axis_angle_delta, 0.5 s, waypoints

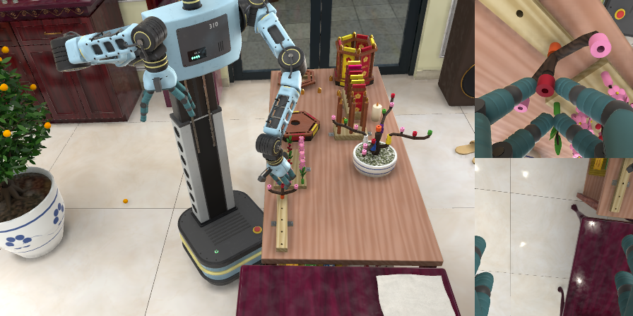R 454 -288 569, 0 0 -100, 47 88 0, 112, tips 19 -66 131, 19 66 131, -19 66 131, -19 -66 131. L 459 83 106, -5 31 -95, -99 -17 0, 13, tips 18 8 131, 19 -22 131, -19 -7 131, -19 7 131. Base. Camera 1416 -566 1197, -69 34 -64, 51 86 -9

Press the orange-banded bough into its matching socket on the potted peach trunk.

right position: 0.0 0.0 0.0; rotation: -0.95 0.31 0.06 0.1; ring: 0.0 0.0 0.0
left position: 0.5 3.2 5.6; rotation: -0.15 0.07 -0.99 5.3; gripper: 0.0; thumb: 0.0 -2.2 -1.3; index: 0.0 3.4 -1.6; middle: 0.0 3.0 -2.1; ring: 0.0 -3.0 -2.1
base: 0.0 0.0 0.0
